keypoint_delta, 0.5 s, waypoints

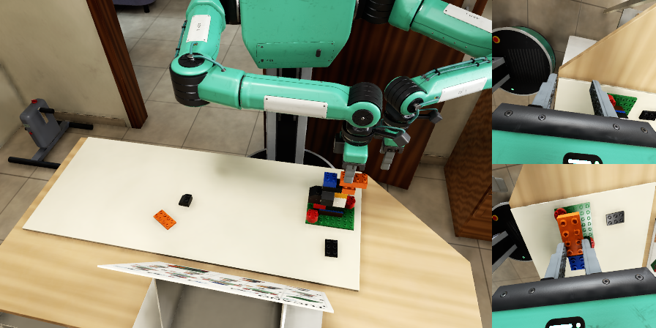R 216 696 605, 1 100 0, -21 0 -98, 25. L 346 766 719, 0 100 -1, -20 -1 -98, 52. Base. Camera 877, -4 73 68, 100 5 0

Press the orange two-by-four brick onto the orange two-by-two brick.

R497500500495500476505500524 L500500500 B500500500
